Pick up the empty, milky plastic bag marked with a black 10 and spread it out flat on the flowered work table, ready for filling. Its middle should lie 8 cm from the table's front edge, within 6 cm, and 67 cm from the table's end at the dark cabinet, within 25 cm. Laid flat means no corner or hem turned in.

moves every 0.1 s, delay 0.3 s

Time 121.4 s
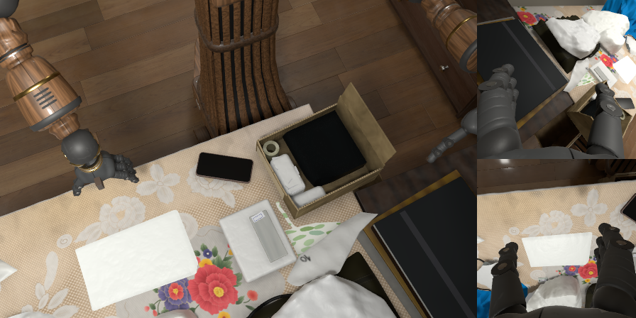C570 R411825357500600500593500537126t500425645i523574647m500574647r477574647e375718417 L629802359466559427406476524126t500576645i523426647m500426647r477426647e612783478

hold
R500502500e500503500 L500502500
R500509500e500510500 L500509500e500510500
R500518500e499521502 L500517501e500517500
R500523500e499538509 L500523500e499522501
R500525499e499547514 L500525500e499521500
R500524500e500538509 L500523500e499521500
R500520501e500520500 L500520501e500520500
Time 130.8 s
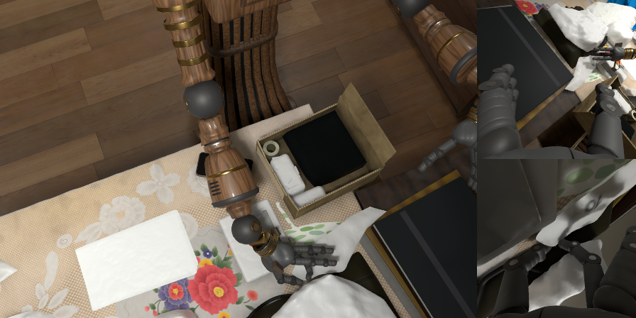C570 R540866303567561457575447540009t500484645i523603629m500510647r477603629e475795401 L629818359466559427406476524126t500576645i523426647m500426647r477426647e612799478

Rt500504500m500494499
Rt500505500m500494499
Rt500507499
hold
Rt500505498i500499501m500492497r500499501
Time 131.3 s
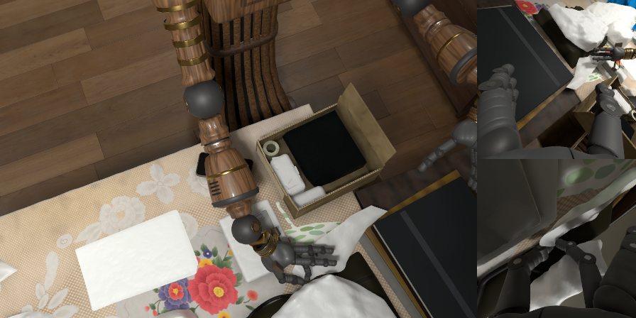C570 R540866303567561458575447540000t500487646i523603629m500505648r477603629e475795401 L629818359466559427406476524126t500576645i523426647m500426647r477426647e612799478

Rt500508496i500497503m500486493r500497503
Rt500511495i500494505m500481491r500494505
Ri500494505r500494505
R499499500i500493505r500493505
R498499500i500494505r500494505
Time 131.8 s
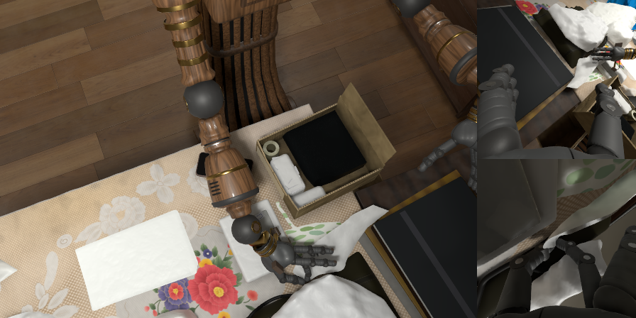C570 R540866303567561458575447540000t500489646i523600631m500505648r477600631e475795401 L629818359466559427406476524126t500576645i523426647m500426647r477426647e612799478

R497499500i500493505r500493505
R497499500i500493504r500493504
R496500500i500494504r500494504
R496500500i500494504r500494504
R496499499i500493504r500493504
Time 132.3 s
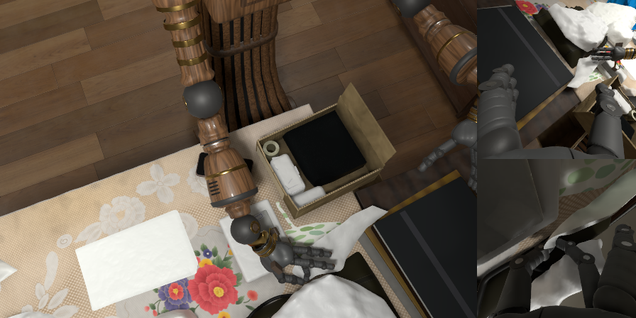C570 R539866303567561458575447540000t500489646i523590639m500505649r477590639e474795401 L629818359466559427406476524126t500576645i523426647m500426647r477426647e612799478

R497499499i500496502r500496502
R497499500
R497499500i500498501r500498501
R497499500i500497501r500497501
R497499500
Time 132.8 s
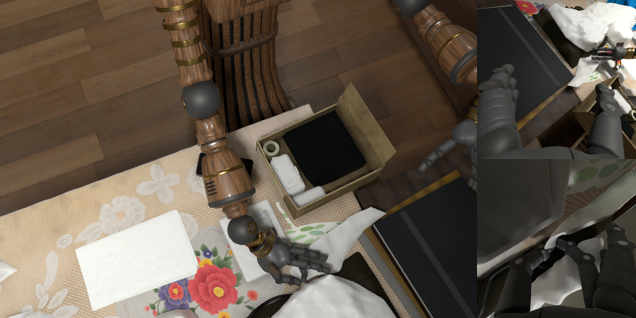C570 R538866302567561458575447540000t500489646i523583643m500505649r477583643e473796401 L629818359466559427406476524126t500576645i523426647m500426647r477426647e612799478

hold
R499499500i500497501r500497501
R500498500i500498501r500498501
R500497500
R500493500
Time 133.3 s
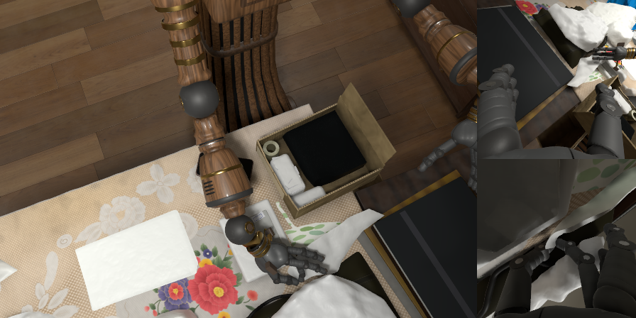C570 R536866302567561458575447540000t500489646i523579644m500505649r477579644e472796401 L629818359466559427406476524126t500576645i523426647m500426647r477426647e612799478

R499489501
R498480501
R498471501
R496464500
R495463500
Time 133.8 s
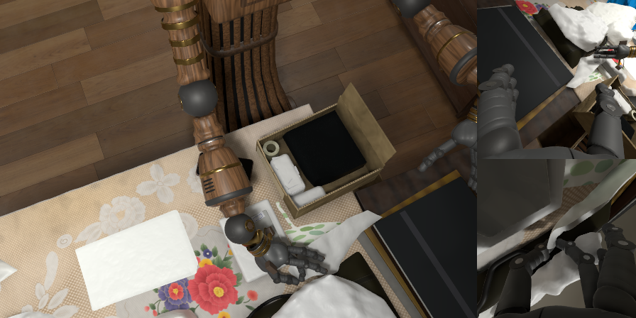C570 R536862302566562458575447540000t500489646i523578645m500505649r477578645e471797403 L629818359466559427406476524126t500576645i523426647m500426647r477426647e612799478

R494466499
R494472499
R497483499
hold
hold
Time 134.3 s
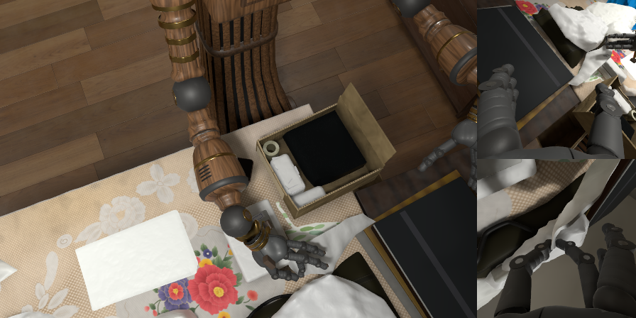C570 R533842302566562457575447540000t500489646i523578645m500505649r477578645e466801408 L629818359466559427406476524126t500576645i523426647m500426647r477426647e612799478

hold
R494490498
R487478497499499500500
R479467495499498500500
R472461495499498500500
R466459495499498499500
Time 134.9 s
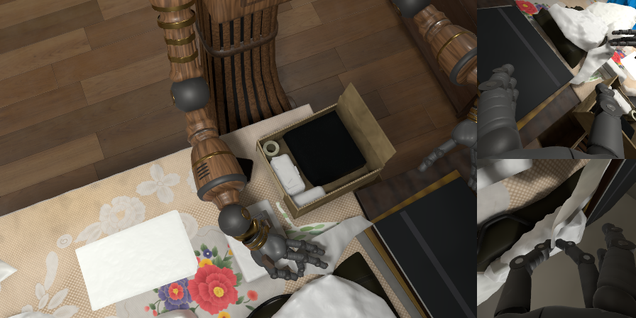C570 R531838301567561457575447541000t500489646i523578645m500505649r477578645e463801407 L629818359466559427406476524126t500576645i523426647m500426647r477426647e612799478

R463461498499498499500
R460465500499498500500
R457469501499498500500
R454472503499498499500
R452477505499498499500
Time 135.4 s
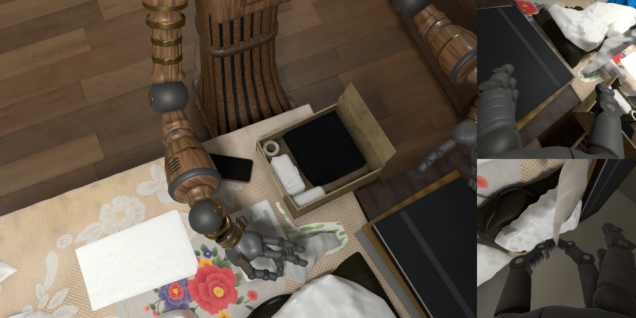C570 R514817299568560459573448544000t500489646i523578645m500505649r477578645e446798403 L629818359466559427406476524126t500576645i523426647m500426647r477426647e612799478

R450482507499498500500
R449485508
R449490509499499499500
R449494510498499499500
R448499512499499500500
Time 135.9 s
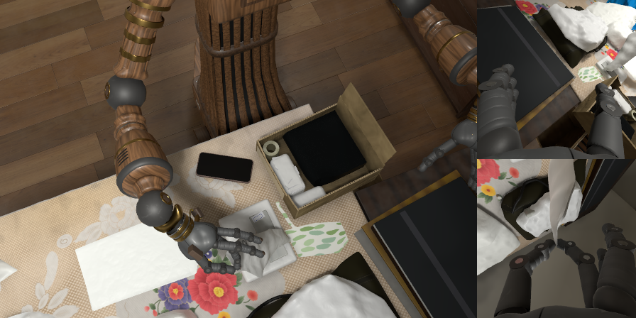C570 R487804301570559460571449548000t500489646i523578645m500505649r477578645e418789405 L629818359466559427406476524126t500576645i523426647m500426647r477426647e612799478

R448502513499499500500
R448506513
R449509514
R453512515
R455514514
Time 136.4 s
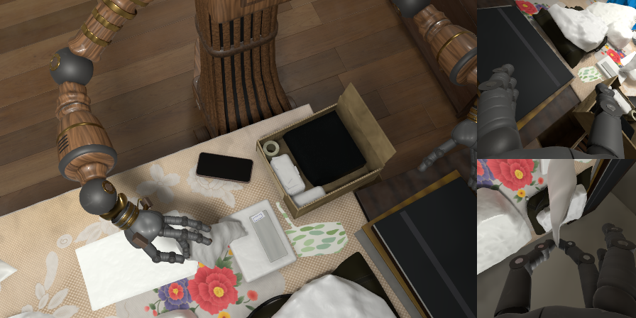C570 R459803307571558459570449550000t500489646i523578645m500505649r477578645e390770414 L629818359466559427406476524126t500576645i523426647m500426647r477426647e612799478

R457517514499500500500
R458519515
R458523516500501500500
R458526516500501500500
R459529517500501500500
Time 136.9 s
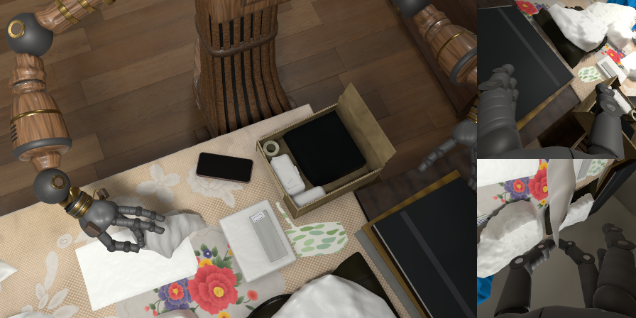C570 R433811315570558459571450550000t500489646i523578645m500505649r477578645e377750420 L629818359466559427406476524126t500576645i523426647m500426647r477426647e612799478

R461531518500502501500
R463534518500503501500
R465536518500503501500
R468538518500503501500
R471540518500504501500
